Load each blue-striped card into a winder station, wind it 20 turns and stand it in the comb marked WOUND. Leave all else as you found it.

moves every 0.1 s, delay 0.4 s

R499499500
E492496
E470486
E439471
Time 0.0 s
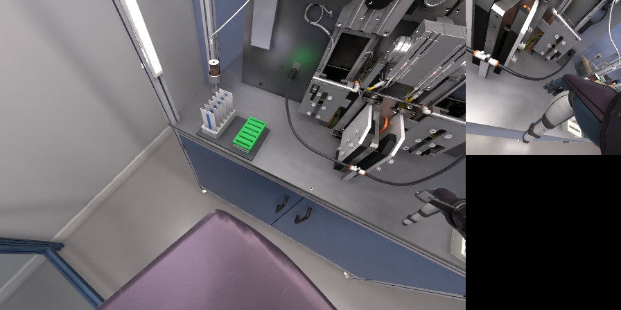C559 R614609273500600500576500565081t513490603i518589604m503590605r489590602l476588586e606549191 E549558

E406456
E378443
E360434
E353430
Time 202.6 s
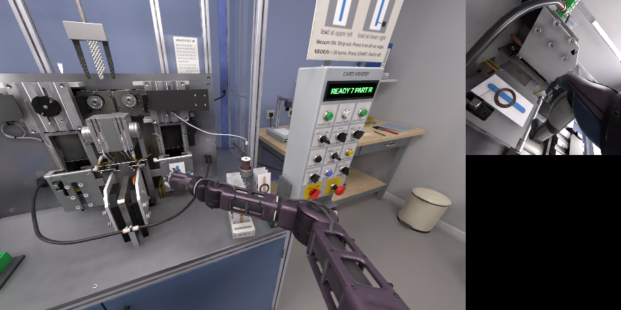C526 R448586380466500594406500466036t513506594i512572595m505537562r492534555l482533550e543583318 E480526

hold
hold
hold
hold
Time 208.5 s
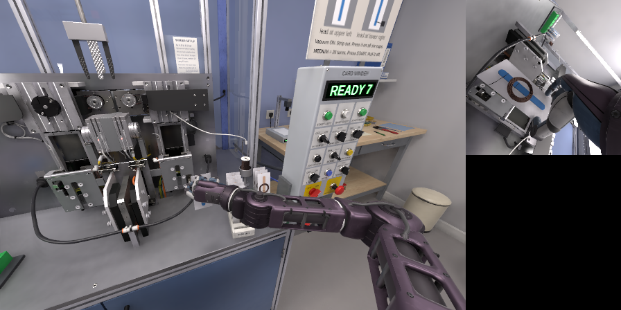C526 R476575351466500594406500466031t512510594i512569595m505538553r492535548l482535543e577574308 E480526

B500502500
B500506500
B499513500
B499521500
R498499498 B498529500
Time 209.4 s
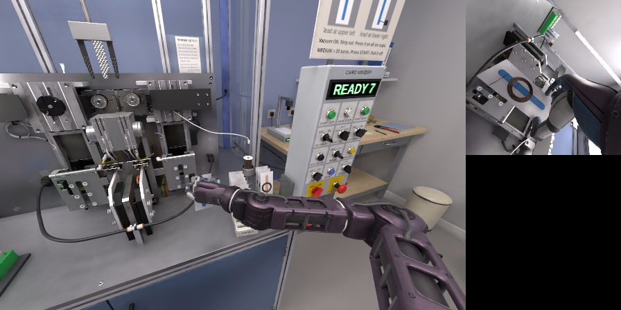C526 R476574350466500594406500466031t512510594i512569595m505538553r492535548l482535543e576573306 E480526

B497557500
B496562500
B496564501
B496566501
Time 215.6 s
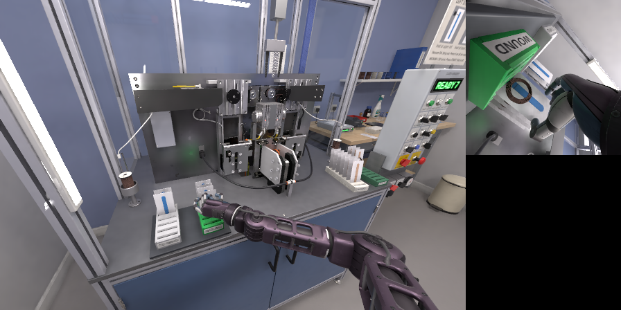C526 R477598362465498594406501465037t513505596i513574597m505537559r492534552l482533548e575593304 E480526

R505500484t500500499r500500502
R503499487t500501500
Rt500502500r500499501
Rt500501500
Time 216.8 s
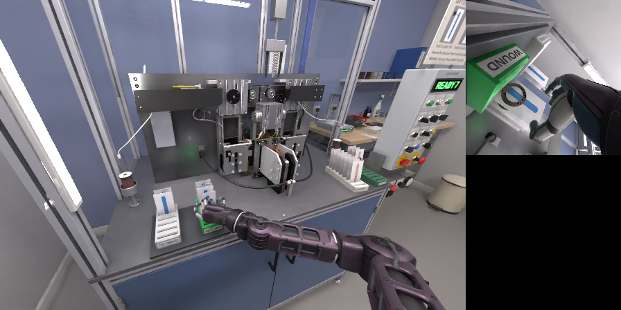C526 R477598355465501594406500465035t513507596i513572597m505537562r492533555l482533550e577592303 E480526

R450502486499500499500t499493499i499509500r500500501l500500501
R454504494t499489499m500500502
R461507509498500499500r500500501
R468510520497499499500
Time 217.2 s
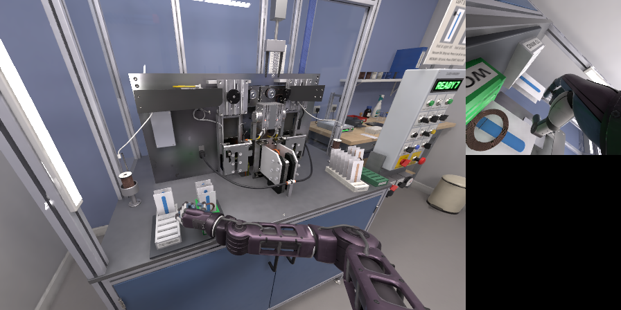C526 R459599349465504593406500465018t513517595i514560594m505537560r492534554l482533549e563593310 E480526

R478508523
R486505519
R494503511499500500500
hold
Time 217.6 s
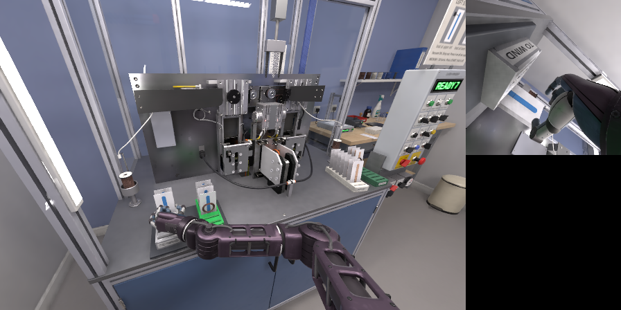C526 R443602352465507593406500465035t512507594i513572595m505537562r492534555l482533550e547595314 E480526

hold
hold
R499499499
hold
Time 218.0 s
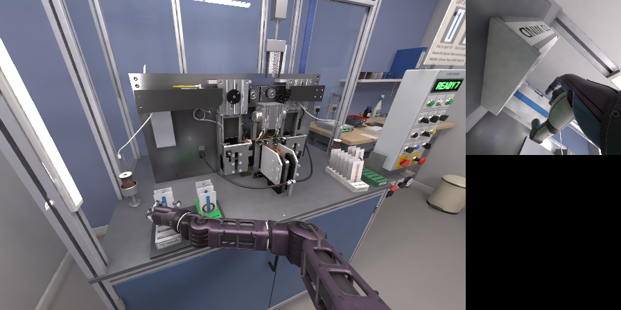C526 R440604357464508593407500464035t512507594i513572595m505537562r492534556l482533550e543595314 E480526

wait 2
R499499503
R497499507
R497499507
R497499506
R497499505
R497499505
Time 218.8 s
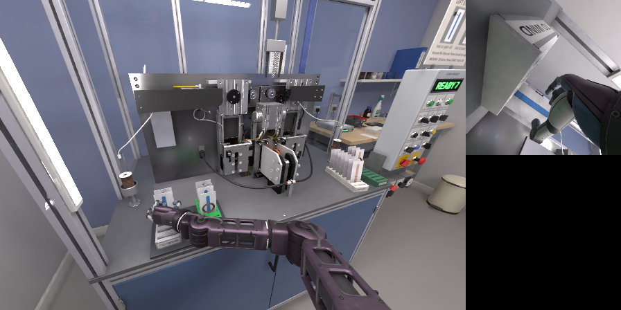C526 R440604358464508593407500464035t512507594i513572595m505537562r492534556l482533550e542595315 E480526

R498499504
R498499504
hold
hold
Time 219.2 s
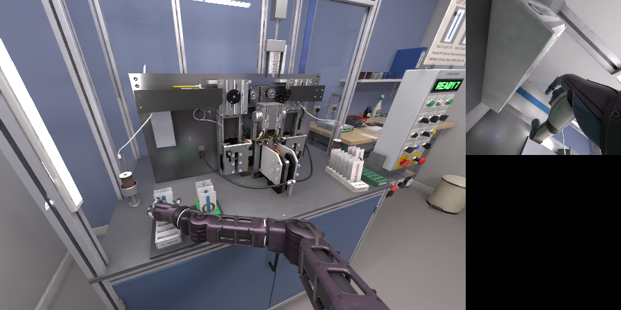C526 R439603361464508593407500464035t512507594i513572595m505537562r492534556l482533550e541594315 E480526

hold
Rt500503500i500497500
Rt501506500i501494499m500500497r500500498l500500498
R499500499501500500500l501500498
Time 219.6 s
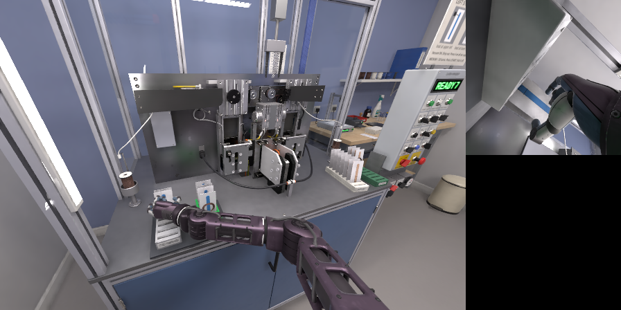C526 R438603363464508593407500464036t512506594i513573595m505537562r492534556l482533550e540594315 E480526

R500499499502500501500r500500497
R500499498503500501500i500496500m500500497l501500498
R500499498503500501500r500500498
R500499497503500501500t500504499i500495499m500500497r500500498l500500498
R500499497503500501500
R500496497503500501500m500500497r500500498l500500498
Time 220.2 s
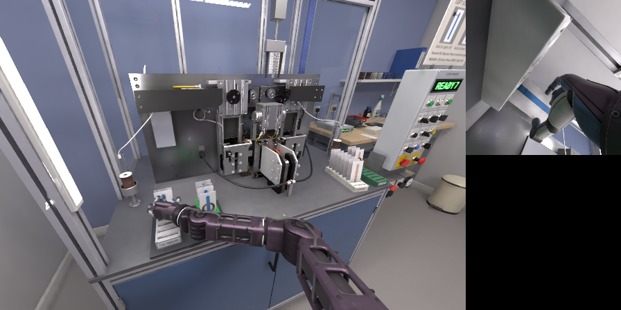C526 R438603362464506593407500464032t513508594i513570594m505537559r492534553l482533548e540595315 E480526

R500492497
R500483498t500505499i500496498m500500498r500500498l500501498
R500473498
R501467496m500501499r500501498
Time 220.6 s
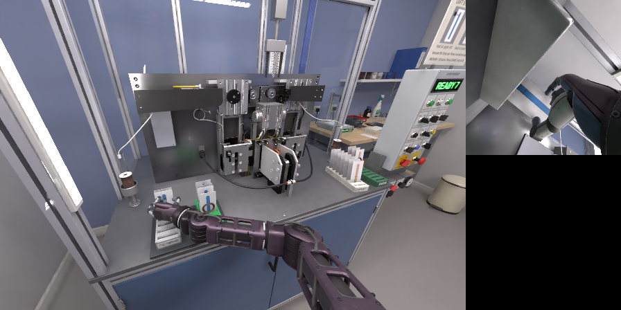C526 R439603361465502593407500464031t513509594i513569594m505537556r492533551l482533546e541597313 E480526

R504467493
R510468484e512474507
R518471472501501500500e521480503
R523473464e524482501
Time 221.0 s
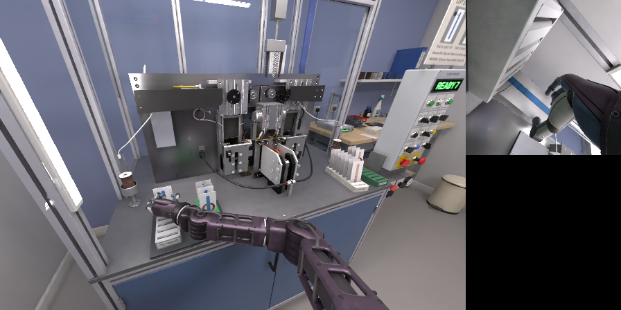C526 R439595361465501594406500465031t513509593i513569593m506537554r492533549l482534544e542591316 E480526

R524476462t500505499i501495499r499501499l500501499
R521479467
R516484475
R510490484
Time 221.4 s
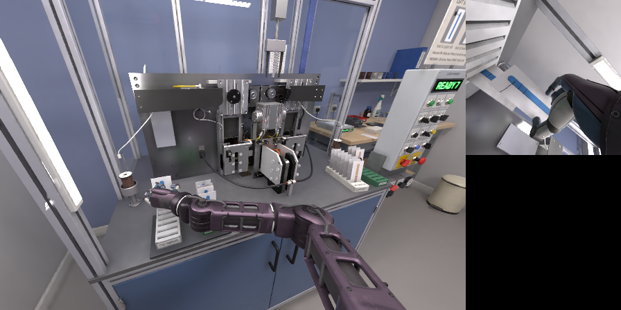C526 R444583353465501594406500465032t513509593i513569593m505538553r492534548l482534544e549582318 E480526

hold
R500498497
hold
hold
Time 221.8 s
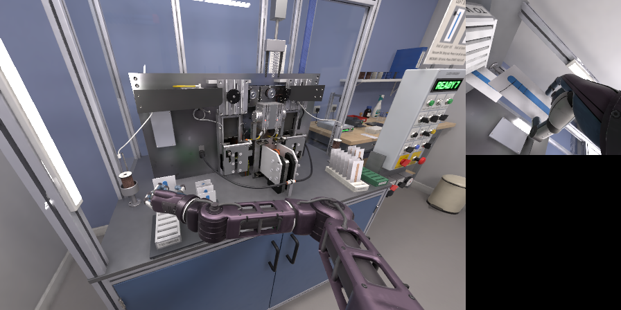C526 R452575342465500594406500465032t513509593i513569593m505538553r491535547l482535543e555578317 E480526

B500499500
B500495500
B501488500
B501482500
B502476500
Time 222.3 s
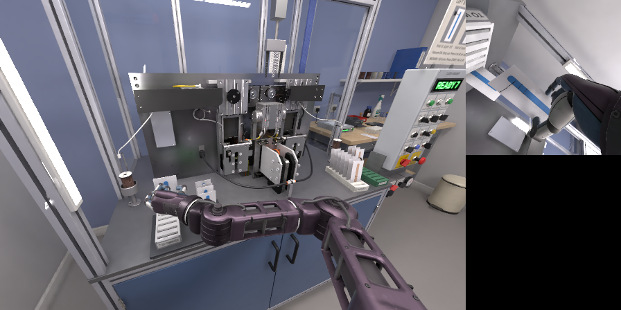C526 R453574341465500594406500465032t513509593i513569593m505538553r491535547l482535543e555578317 E480526

B502471500
B502465500
B502461500
B503455500
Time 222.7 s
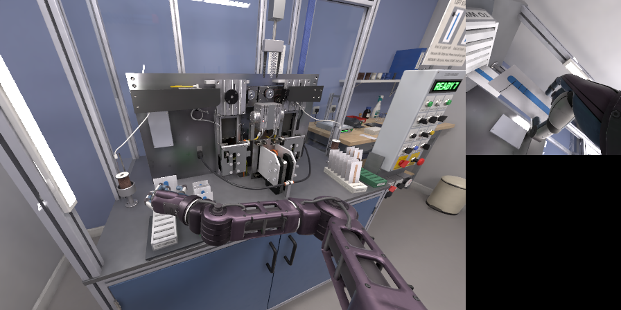C526 R453574341465500594406500465032t513509593i513569593m505538553r491535547l482535543e557578318 E480526

B503451500
B503447500
B503445499
B504441499
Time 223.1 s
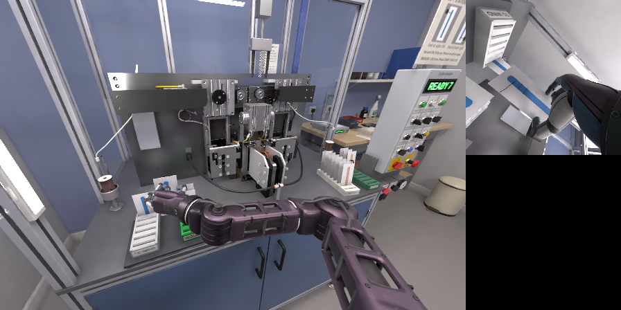C526 R453574341465500594406500465032t513509593i513569593m505538553r491535547l482535543e558578319 E480526

B504439500
B504436500
B504436500
B504434500
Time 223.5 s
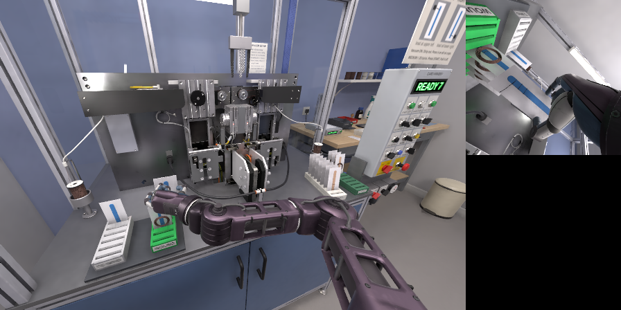C526 R453574341465500594406500465032t513509593i513569593m505538553r491535547l482535543e558578319 E480526

B504435500
B504434500
B504436500
B504437500
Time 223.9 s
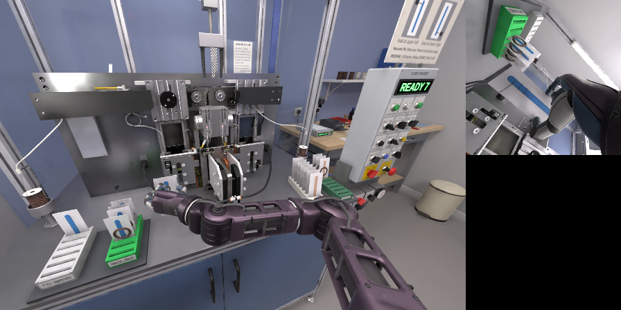C526 R453574341465500594406500465032t513509593i513569593m505538553r491535547l482535543e558578319 E480526

B504439499
B504442499
B503444500
B503447500
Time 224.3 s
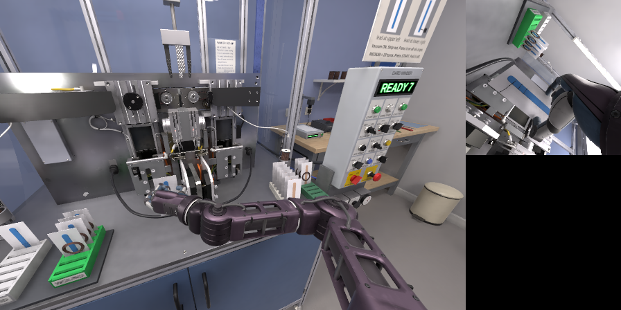C526 R453574341465500594406500465032t513509593i513569593m505538553r491535547l482535543e558578319 E480526

B503451500
B503456500
B503461500
B502466500
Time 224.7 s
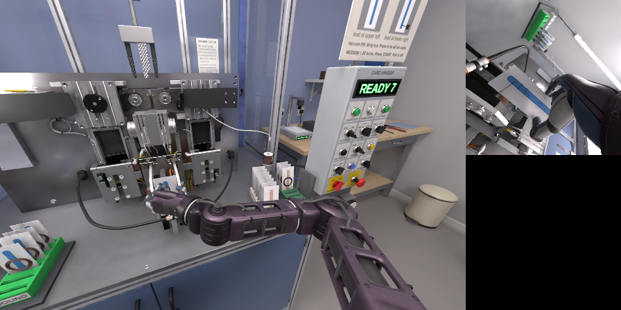C526 R453575341465500594406500465032t513509593i513569593m505538553r491535547l482535543e558578318 E480526

B502471500
B501477500
B501482500
B501488500
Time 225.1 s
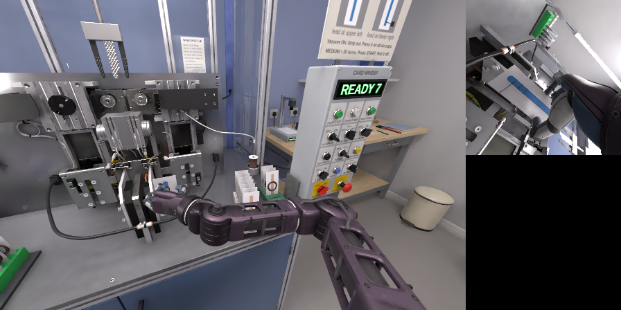C526 R453574341465500594406500465032t513509593i513569593m505538553r491535547l482535543e556578318 E480526

hold
hold
hold
hold
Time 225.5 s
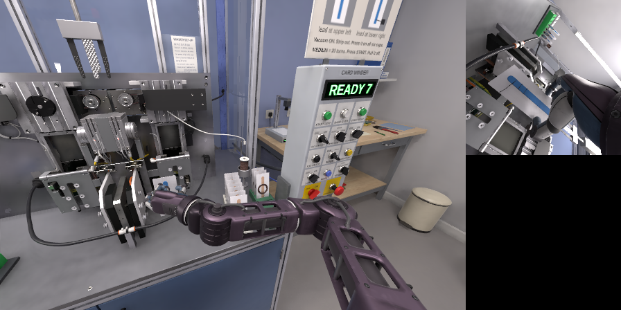C526 R452574341465500594406500465032t513509593i513569593m505538553r491535547l482535543e555578317 E480526

R502499500500501500500
hold
R499500499
hold
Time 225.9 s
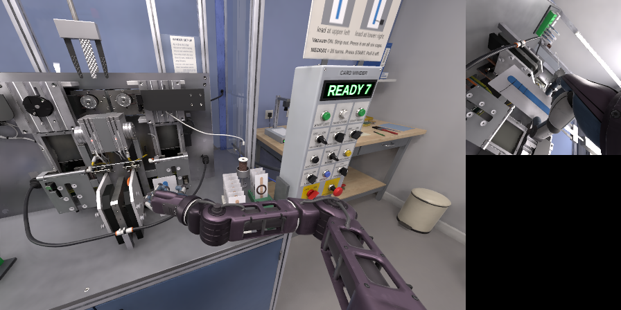C526 R453574341465500594406500465032t513509593i513569593m505538553r491535547l482535543e555578317 E480526

hold
hold
R497500511501500500500
R495501524502500500500
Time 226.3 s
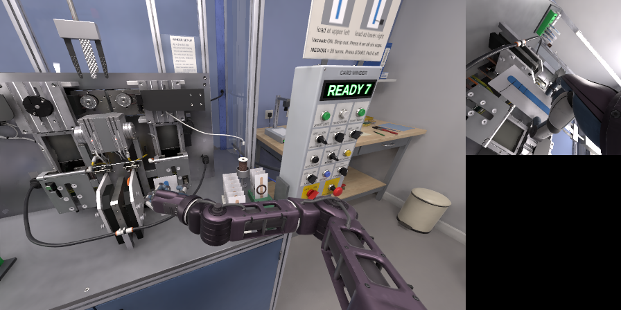C526 R453574341466500594406500466032t513509593i513569593m505538553r491535547l482535543e555578317 E480526

R492505538503500501500
R490509546503499501500
R488518548503499500500
R488526545
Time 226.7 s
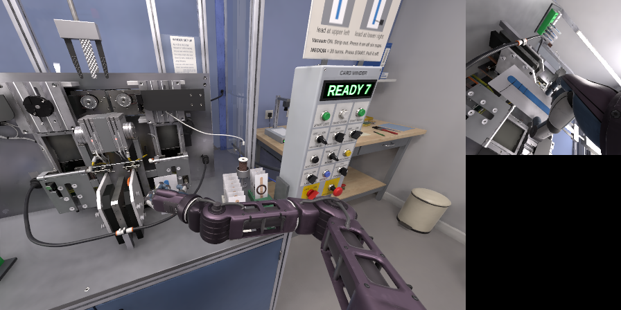C526 R452575346466499594406501466032t513509593i513569593m505538553r491535547l482535543e555578318 E480526

R488529539501500500500
R488528535
R489521529
R490514525
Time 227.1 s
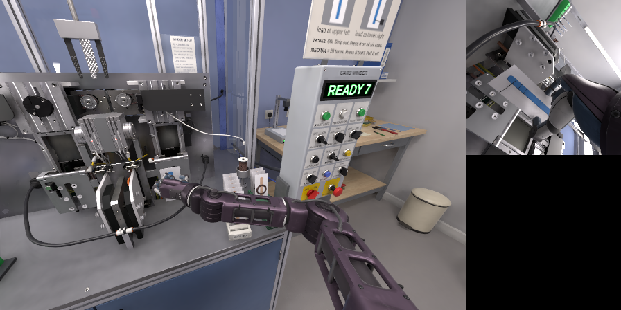C526 R448581364466496594406501466032t513509593i513569593m505538553r491535547l482535543e550583317 E480526

R491508522
R491504519
R494502511
hold
